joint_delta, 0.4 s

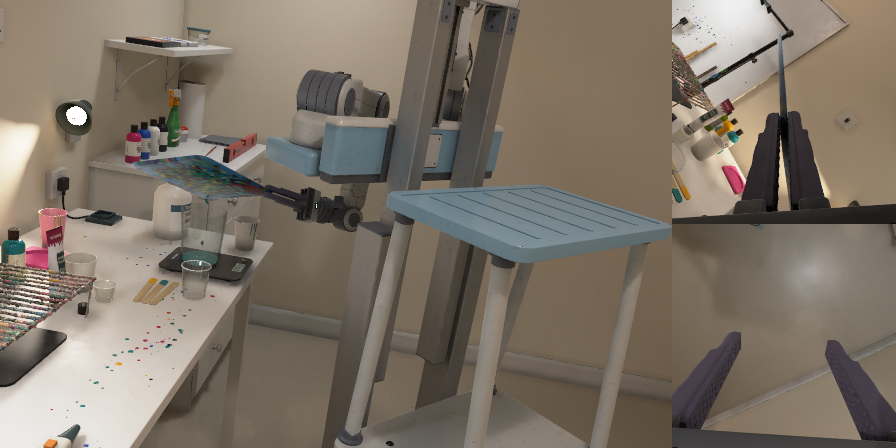R joints 50 21 112 0 46 30, 529 -482 1146, 0 0 -100, 98 18 0, 80. L joints -59 91 106 -38 94 75, 461 174 1011, 15 95 29, 39 -33 86, 7. Torso joints 869. Camera -828 1061 1408, 73 -63 -28, -61 -78 15

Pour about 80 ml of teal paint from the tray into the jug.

L502504497501507504493
